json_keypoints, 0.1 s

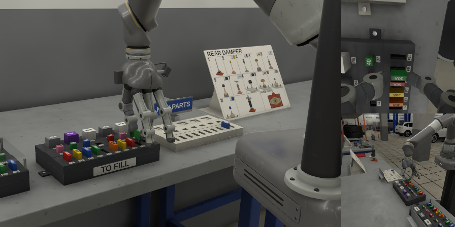R 525 235 951, -4 -1 -100, -95 -30 4, 21, tips 0 -22 175, 30 95 176, 0 22 177, -30 94 176. Camera -499 547 1317, 89 -35 -29, -35 -94 4
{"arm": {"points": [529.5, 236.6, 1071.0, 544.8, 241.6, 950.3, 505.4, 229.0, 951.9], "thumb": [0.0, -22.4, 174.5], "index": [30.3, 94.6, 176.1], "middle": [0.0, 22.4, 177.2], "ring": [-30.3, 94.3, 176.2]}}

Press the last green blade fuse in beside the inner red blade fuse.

{"arm": {"points": [529.5, 236.8, 1065.9, 537.7, 239.5, 945.5, 512.5, 231.4, 946.5], "thumb": [0.0, 11.7, 157.1], "index": [30.3, 94.7, 176.0], "middle": [0.0, -28.8, 145.3], "ring": [-30.3, 94.2, 176.2]}}
